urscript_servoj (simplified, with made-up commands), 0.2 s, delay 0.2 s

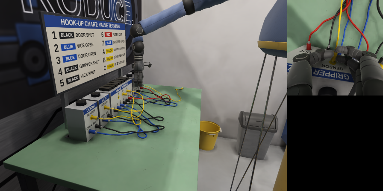R joints 75 67 -99 93 -69 -7 36, 660 -588 940, -3 0 -100, 20 98 -1, 4, tips 0 -14 159, 15 12 160, -15 12 161. Torso joints 938. Base. Camera 673 595 1287, -3 -94 -33, -100 3 0
servoj([1.3007, 1.1772, -1.7241, 1.6250, -1.2002, -0.1195, 0.6339])
rq_move(249)
set_thumb([0.000, -0.014, 0.159])
set_index([0.015, 0.012, 0.160])
set_middle([-0.015, 0.012, 0.161])
set_torso([0.938])
set_base([0.000, 0.000, 0.0000])

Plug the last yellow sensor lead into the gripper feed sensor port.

servoj([1.3010, 1.1712, -1.7228, 1.6110, -1.2009, -0.1160, 0.6279])
rq_move(255)
set_thumb([0.000, 0.008, 0.144])
set_index([0.015, -0.006, 0.149])
set_middle([-0.015, -0.009, 0.148])
